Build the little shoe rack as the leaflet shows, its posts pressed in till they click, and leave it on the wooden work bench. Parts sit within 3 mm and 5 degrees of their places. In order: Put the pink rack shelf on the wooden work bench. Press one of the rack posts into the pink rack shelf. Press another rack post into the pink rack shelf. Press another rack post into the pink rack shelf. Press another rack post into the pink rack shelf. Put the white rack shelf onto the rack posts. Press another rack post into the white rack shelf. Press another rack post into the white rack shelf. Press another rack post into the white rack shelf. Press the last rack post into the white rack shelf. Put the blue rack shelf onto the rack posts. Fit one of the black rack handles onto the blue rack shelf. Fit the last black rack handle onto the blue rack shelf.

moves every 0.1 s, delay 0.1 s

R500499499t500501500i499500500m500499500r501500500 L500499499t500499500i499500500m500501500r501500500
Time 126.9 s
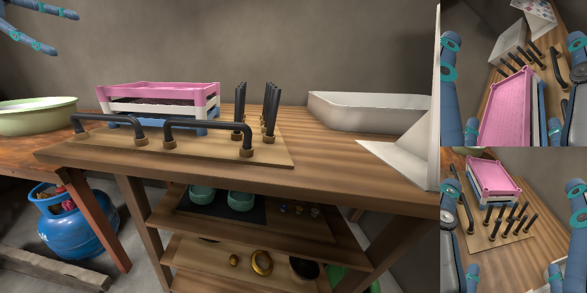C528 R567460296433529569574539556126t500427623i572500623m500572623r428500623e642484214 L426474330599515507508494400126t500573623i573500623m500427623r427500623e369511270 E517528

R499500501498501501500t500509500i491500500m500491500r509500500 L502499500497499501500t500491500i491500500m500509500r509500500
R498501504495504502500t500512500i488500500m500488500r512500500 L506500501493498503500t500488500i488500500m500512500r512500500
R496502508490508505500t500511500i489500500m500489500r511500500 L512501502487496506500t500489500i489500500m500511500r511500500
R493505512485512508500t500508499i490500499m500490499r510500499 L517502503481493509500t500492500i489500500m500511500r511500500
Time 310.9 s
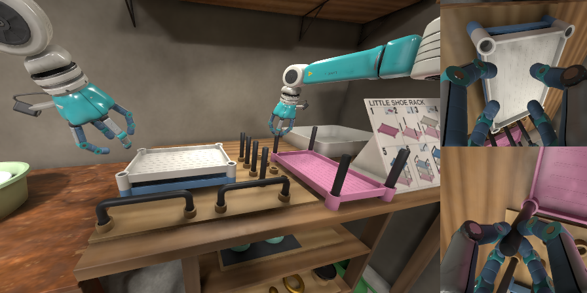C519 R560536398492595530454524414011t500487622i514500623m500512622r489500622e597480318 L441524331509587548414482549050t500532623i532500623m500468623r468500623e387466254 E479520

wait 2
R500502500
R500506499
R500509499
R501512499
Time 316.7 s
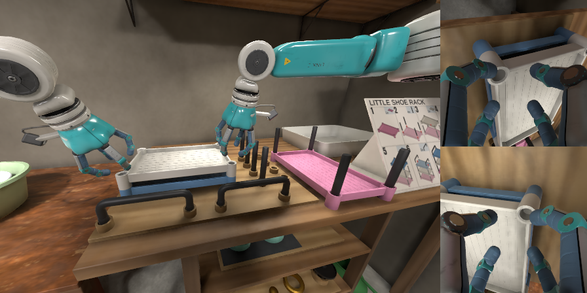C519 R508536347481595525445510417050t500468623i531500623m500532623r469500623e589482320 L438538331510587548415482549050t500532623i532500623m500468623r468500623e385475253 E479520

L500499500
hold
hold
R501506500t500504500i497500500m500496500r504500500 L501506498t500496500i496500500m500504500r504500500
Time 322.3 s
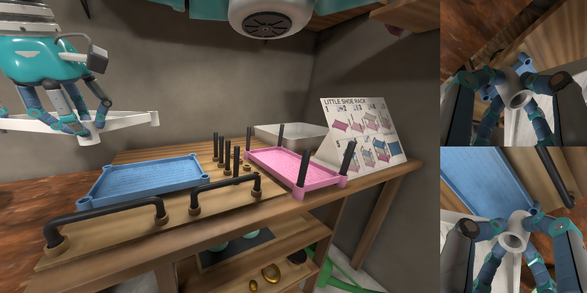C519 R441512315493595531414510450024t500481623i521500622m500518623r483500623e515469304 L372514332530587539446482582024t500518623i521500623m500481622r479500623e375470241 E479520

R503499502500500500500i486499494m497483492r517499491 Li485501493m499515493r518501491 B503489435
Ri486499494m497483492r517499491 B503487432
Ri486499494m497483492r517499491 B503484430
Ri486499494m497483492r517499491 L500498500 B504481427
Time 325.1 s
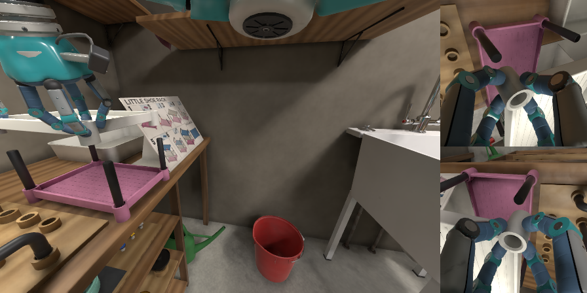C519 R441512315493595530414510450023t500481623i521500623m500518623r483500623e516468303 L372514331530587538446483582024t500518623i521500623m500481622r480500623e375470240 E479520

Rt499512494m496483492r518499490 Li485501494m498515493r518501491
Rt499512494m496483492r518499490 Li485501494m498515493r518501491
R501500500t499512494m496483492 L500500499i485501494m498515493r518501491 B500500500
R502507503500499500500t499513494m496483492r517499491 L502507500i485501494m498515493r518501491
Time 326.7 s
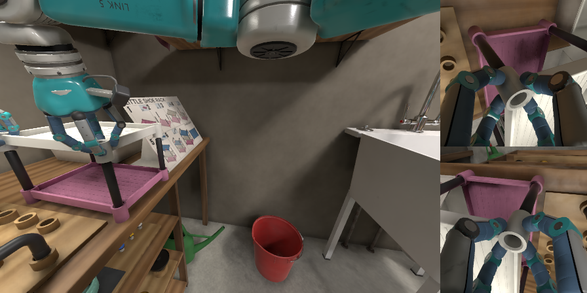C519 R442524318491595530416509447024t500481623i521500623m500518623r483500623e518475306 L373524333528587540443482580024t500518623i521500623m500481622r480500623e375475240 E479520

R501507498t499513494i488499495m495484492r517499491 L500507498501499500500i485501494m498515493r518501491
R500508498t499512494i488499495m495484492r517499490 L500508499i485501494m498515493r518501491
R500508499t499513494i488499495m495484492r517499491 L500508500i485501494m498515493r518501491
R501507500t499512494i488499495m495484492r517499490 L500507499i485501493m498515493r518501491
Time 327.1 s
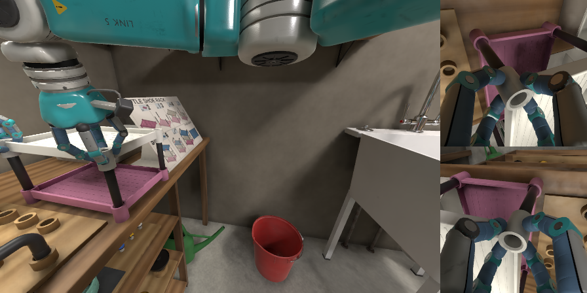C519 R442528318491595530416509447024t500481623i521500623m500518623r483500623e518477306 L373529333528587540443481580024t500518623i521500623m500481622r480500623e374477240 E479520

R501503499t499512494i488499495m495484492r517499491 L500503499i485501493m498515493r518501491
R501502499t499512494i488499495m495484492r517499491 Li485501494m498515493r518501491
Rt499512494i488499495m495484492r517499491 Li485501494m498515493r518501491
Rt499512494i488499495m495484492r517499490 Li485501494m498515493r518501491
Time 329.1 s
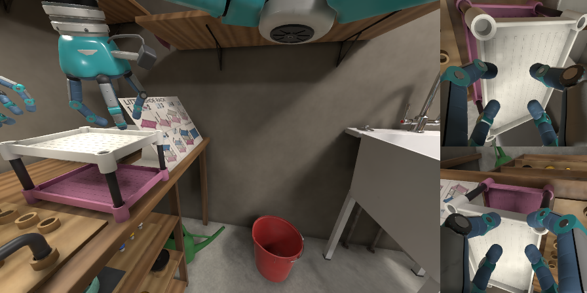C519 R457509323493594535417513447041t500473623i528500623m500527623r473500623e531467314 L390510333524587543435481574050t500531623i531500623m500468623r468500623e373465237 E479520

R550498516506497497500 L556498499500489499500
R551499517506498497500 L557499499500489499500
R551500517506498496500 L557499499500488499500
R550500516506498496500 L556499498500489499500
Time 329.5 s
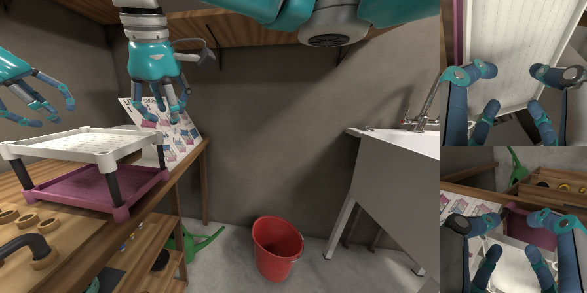C519 R478509331496590543420522445041t500473623i528500623m500527623r473500623e550467321 L414510333517587546424482562050t500531623i531500623m500469624r468500623e376461241 E479520

R550500516506498496500 L555499498500489500500e519487520
R550499517506498497500 L550499499500490500500
R550499517506498497500 L541498499500492499500
R550500517506497496500 L530499499
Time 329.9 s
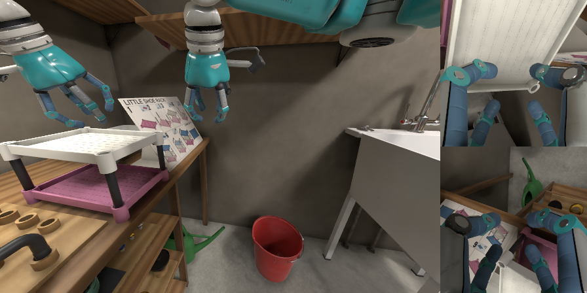C519 R500509338498586551423531445041t500473623i528500623m500527623r473500623e571467323 L434510332510587548416482551050t500531623i531500623m500469624r468500623e384457250 E479520

R549499516506497496500 L519499499500498500500
R550499516506498497500 L510499499
R549499516506498497500
R543500514505498497500
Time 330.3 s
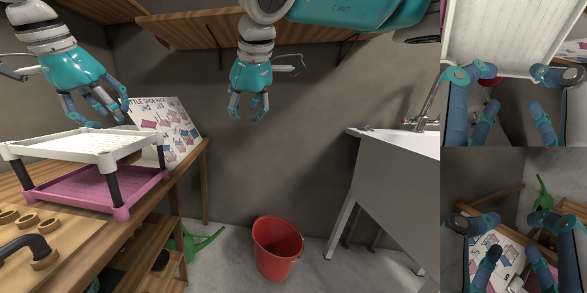C519 R522510346500581559427540445041t500473623i528500623m500527623r473500623e593466319 L440510332509587548415482549050t500531623i531500623m500469624r468500623e387457252 E479520

R535500511503499498500
R525499508
R517498505
R508498502
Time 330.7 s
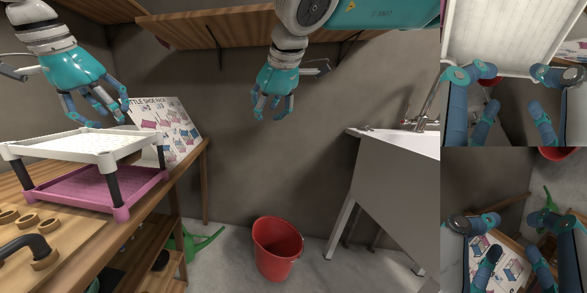C519 R533510350501579561428543446041t500473623i528500623m500527623r473500623e604465314 L440510332509587548415482549050t500531623i531500623m500469624r468500623e387457252 E479520

R502499500
hold
hold
hold
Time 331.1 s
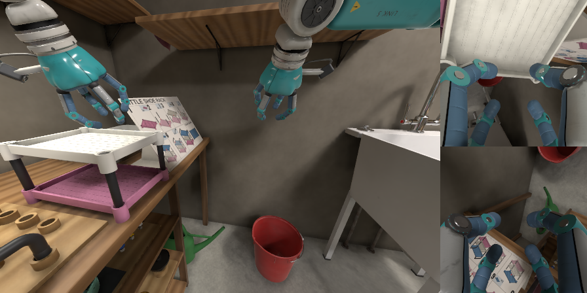C519 R534510350501579561428543446041t500473623i528500623m500527623r473500623e605465314 L440510332509587548415482549050t500531623i531500623m500469624r468500623e387457252 E479520

hold
B500500502
B499500508
B498500517
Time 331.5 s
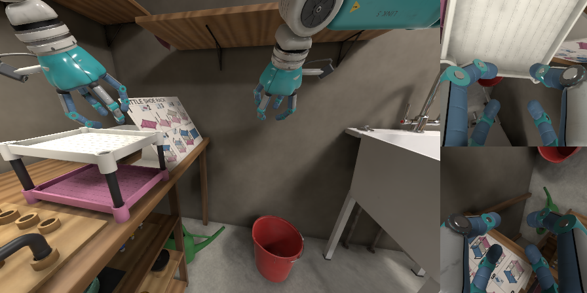C519 R534510350501579561428543446041t500473623i528500623m500527623r473500623e604465314 L440510332509587548415482549050t500531623i531500623m500469624r468500623e387457252 E479520

B496500525
L500498498 B495501533
R500498499 B495502540
R499499500 B494503548
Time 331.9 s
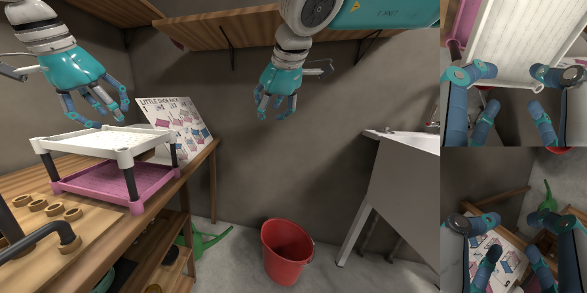C519 R534510350501579561428543446041t500473623i528500623m500527623r473500623e604465314 L439510332509587548415482549050t500531623i531500623m500469624r468500623e387457253 E479520

L499499500 B493505555
L499499499 B492506562
R500499500 B491508570
B491510577
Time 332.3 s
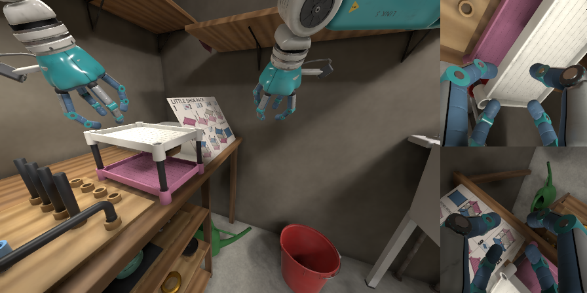C519 R533510350501579561428543446041t500473623i528500623m500527623r473500623e604465314 L439510332509587548415482549050t500531623i531500623m500469624r468500623e387457252 E479520

R499499500500499500500 B490512585
L499499500 B489513591
B489516597
R499498500 L499498499 B489518600
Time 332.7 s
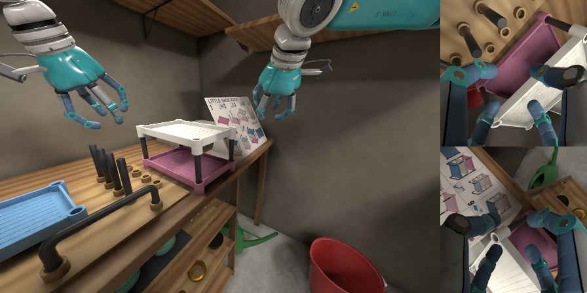C519 R533510350501579561428543445041t500473623i528500623m500527623r473500623e604465314 L439510332509587548415482549050t500531623i531500623m500469624r468500623e386457252 E479520

B489521600
R500499500 B488523601
B488526599
B488529599
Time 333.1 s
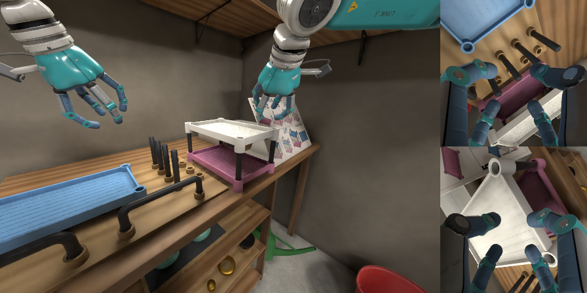C519 R533510350501579561428543445041t500473623i528500623m500527623r473500623e604465314 L439510332509587548415482549050t500531623i531500623m500469624r468500623e386457252 E479520

B488532598
L499500500 B488534591
B488537586
B489540582
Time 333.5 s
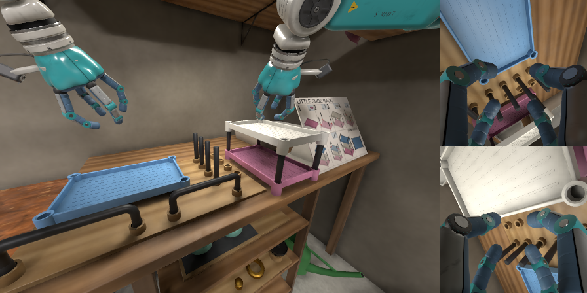C519 R533510350501579561428543445041t500473623i528500623m500527623r473500623e604465314 L439510332509587548415482549050t500531623i531500623m500469624r468500623e386457252 E479520

B490542575
R500499500 B490545564
L502498500 B491548552
B491549553
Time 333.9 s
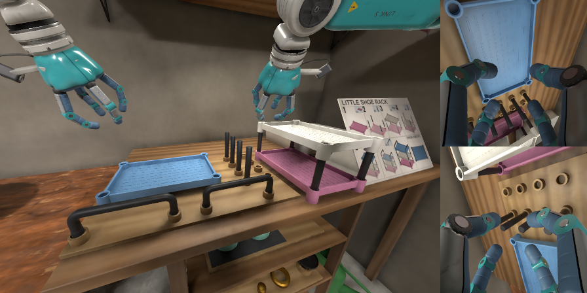C519 R533510350501579561428543445041t500473623i528500623m500527623r473500623e604465314 L439511332509587548415482549050t500531623i531500623m500469624r468500623e387457252 E479520

R500498497501500500500 B493550553
B496551548
L500499500 B499552539
R500499501 L500500501 B501554521
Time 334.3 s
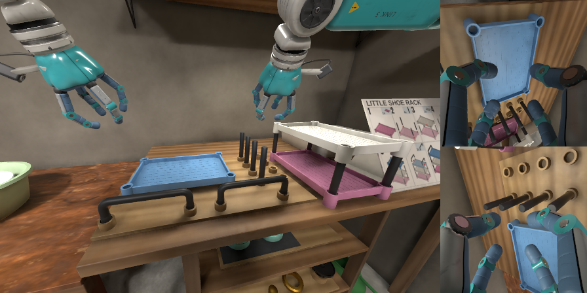C519 R533510350501579562428544445041t500473623i528500623m500527623r473500623e604465314 L439510332509587548415482549050t500531623i532500623m500469624r468500623e387457252 E479520

hold
R503497497 L503497498
hold
hold
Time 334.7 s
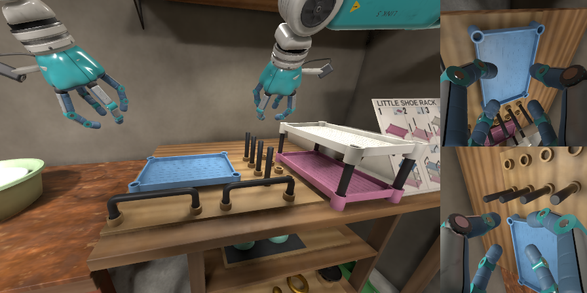C519 R533510350501579562428544445041t500473623i528500623m500527623r473500623e605465314 L439510332509587548415482549050t500531623i532500623m500469624r468500623e387457252 E479520

hold
hold
hold
hold
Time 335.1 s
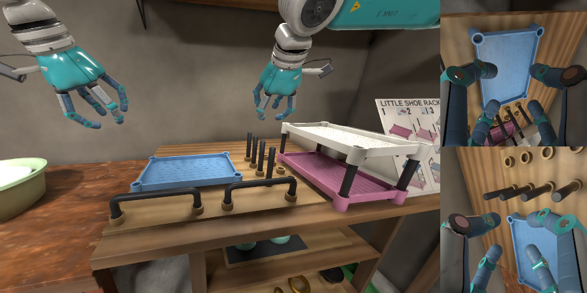C519 R533510350501579562428543445041t500473623i528500623m500527623r473500623e604465314 L439510332509587548415482549050t500531623i532500623m500469624r468500623e387457252 E479520

hold
R503508497 B500500501
R506520497500501500500
R505529496500501500500 L496498498
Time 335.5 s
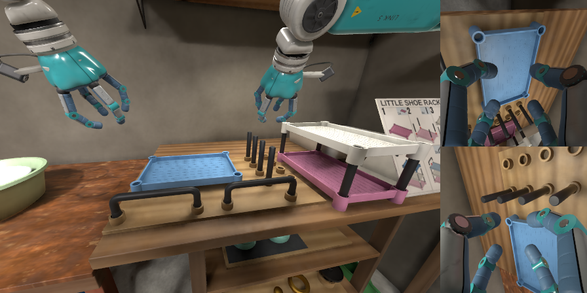C519 R534514349501579561428543445041t500473623i528500623m500527623r473500623e605468314 L438510332509587548415481549050t500531623i532500623m500469624r468500623e386457252 E479520

R511533498500503500500 L504500502500501500500
R512531498499503500500 L505500504
R508519495
R502508497 L499497496
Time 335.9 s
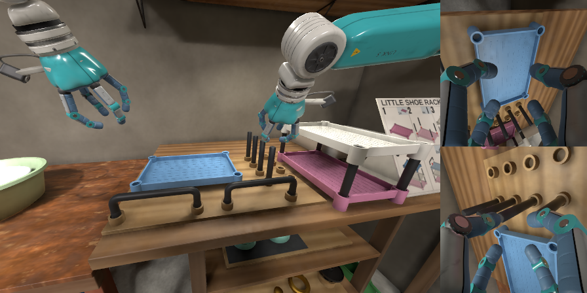C519 R538526348503579561426543448041t500473623i528500623m500527623r473500623e607474313 L440510333509587548415481550050t500531623i532500623m500469624r468500623e387457253 E479520

R498503500 L497499498
hold
R499498499
R499499499t500505500i495500500m500496500r504500500 L500498498
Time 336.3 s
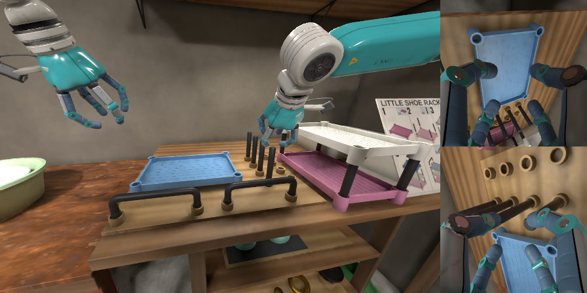C519 R538527348504579561426543448041t500473623i528500623m500527623r473500623e607474313 L439510332509587548415482549050t500531623i532500623m500469624r468500623e387457252 E479520

R499506499500499500500t500506500m500495500r505500500
R500515500i495500500m500495500r505500500
R501521500t500506500i494500500m500495500r505500500e498508501
R501523499t500506500i495500500m500495500r505500500e497510501
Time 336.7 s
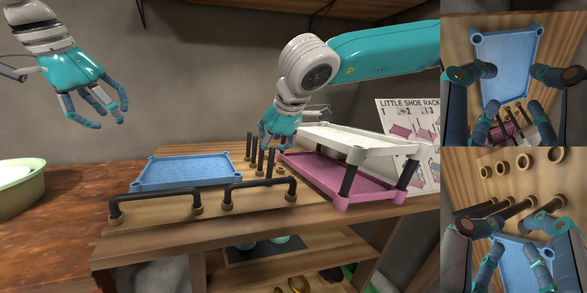C519 R538533348503580560427543447030t500479623i522500623m500523623r477500623e606477314 L439510332509587548415482549050t500531623i532500623m500469624r468500623e387457252 E479520

R500518499t500506500i494500500m500495500r505500500
R501512499t500506500i494500500m500495500r505500500 L500498499
R501506499t500506500i494500500m500495500r506500500
R500501499t500506500i494500500m500495500r506500500
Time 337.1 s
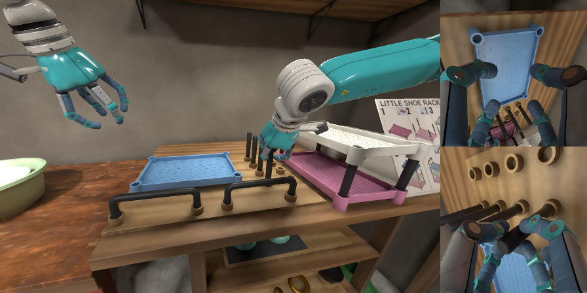C519 R538540348503580560427543447018t500486624i516500624m500518623r483500624e606480314 L439510332509587548415482549050t500531623i532500623m500469624r468500623e387457252 E479520

Rt500501500i499500500m500500499r506500500
Rt500504497i494500497m500494497r505500497
Rt500508495i489500494m500489494r511500494
Rt500512493i483500491m500484492r515500491
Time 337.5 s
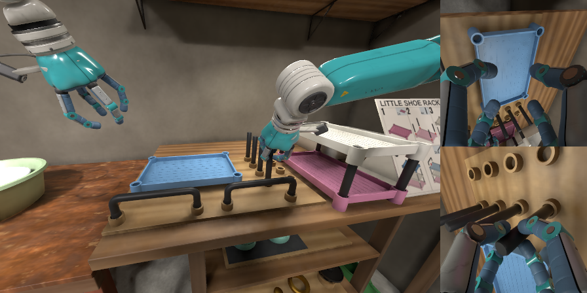C519 R538540348503580560427543447016t500487623i515500623m500517623r485500624e605481314 L439510332509587548415482549050t500531623i532500623m500469624r468500623e387457252 E479520

R500494499
R501488500
R501481500498500500500t500510495
R500476500495500501500
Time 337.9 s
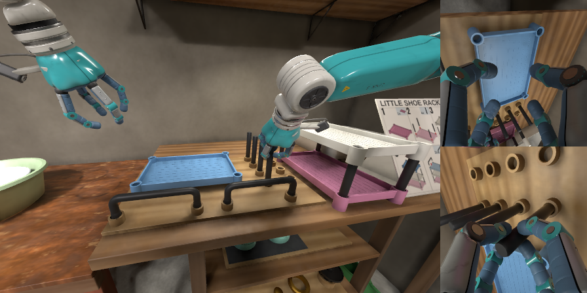C519 R538536348503581559427542446015t500488623i515500623m500517623r485500623e606478313 L439510332509587548415482549050t500531623i532500623m500469624r468500623e387457252 E479520

R500473501490500501500
R501474501487500500500
R500483500491500500500
R500493499
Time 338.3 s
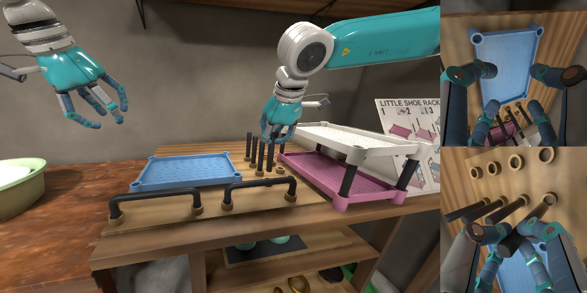C519 R538527349502588547427534441015t500488623i514500623m500516623r486500623e607472313 L439510332509587548415482549050t500531623i532500623m500469624r468500623e387457252 E479520

R500498499499500500500
hold
hold
hold
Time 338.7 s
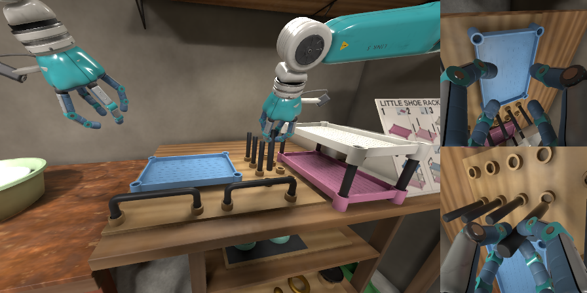C519 R538527348502589546427533441015t500488623i514500623m500516623r486500623e607472313 L439510332509587548415482549050t500531623i532500623m500469624r468500623e387457252 E479520

R501499499
R501500499
hold
R501499499
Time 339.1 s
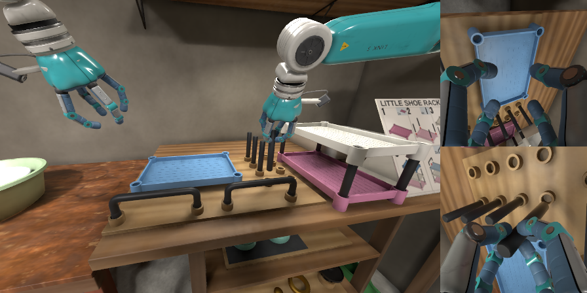C519 R538527348502589546427533441015t500488623i514500623m500516623r486500623e607472313 L439510332509587548415482549050t500531623i532500623m500469624r468500623e387457252 E479520

hold
hold
Ri484501491m501484492r513501493
R500494499500501500500t500514492i477501486m501477487r520501488
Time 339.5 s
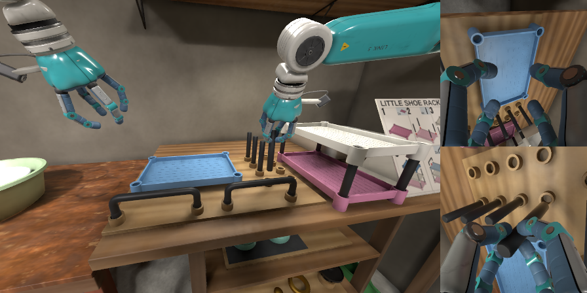C519 R538527348502589546427533441015t500488623i514500623m500516623r486500623e607472313 L439510332509587548415482549050t500531623i532500623m500469624r468500623e387457252 E479520

R500485499500502500500t500518488i472501480m501472482r525501483
R501472499500503501500i472501480m501472482r525501483e499484499 Le500500500
R502460498500504501500t500518489i472501480m501472482r525501484
R505456497500505500500i472501480m501472481r524501484
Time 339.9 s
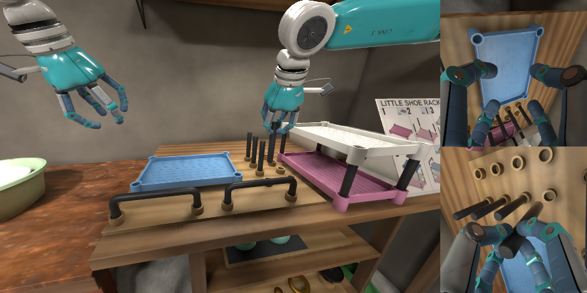C519 R538516348504589546424532444013t500489622i514500623m500516623r487500622e607466313 L439510332509587548415482549050t500531623i532500623m500469624r468500623e387457252 E479520

R511460496500505500500i472501480m501472482r524501485
R518467496500507500500i472501480m501472482r524501485
R524475495499511500500i472501480m501472482r524501485
R530482493499515501500i472501480m501472482r524502485
